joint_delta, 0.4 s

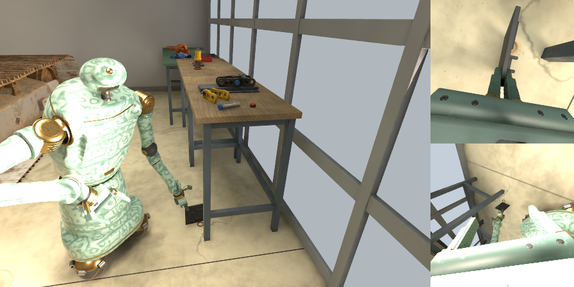R joints 73 85 -70 143 -114 45 68, 445 -198 624, 20 60 -77, -37 -68 -63, 100. L joints 16 11 2 46 -10 -21 70, 332 407 139, 25 26 -93, 75 -66 1, 8. Torso joints 20. Base. Camera 1132 -686 1281, -43 79 -44, 87 49 2

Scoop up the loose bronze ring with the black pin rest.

R500500500500500499500500 L526465519503461470511493 B500500500
